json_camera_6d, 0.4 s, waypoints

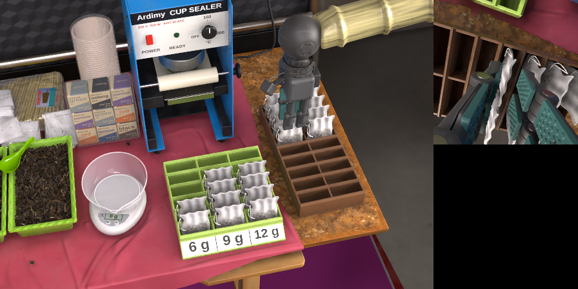R 168 -62 1606, 1 66 75, -24 -73 64, 20. Base. Camera 1274, -2 -67 -74
{"arm": {"position": [0.168, -0.062, 1.606], "rotation": [-0.971, 0.187, -0.147, -0.238, -0.728, 0.643], "gripper": 0.020}, "base": [0.000, 0.000, 0.000]}

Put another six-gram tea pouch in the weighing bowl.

{"arm": {"position": [0.168, -0.036, 1.636], "rotation": [-0.969, 0.194, -0.153, -0.246, -0.726, 0.642], "gripper": 0.020}, "base": [0.000, 0.000, 0.000]}
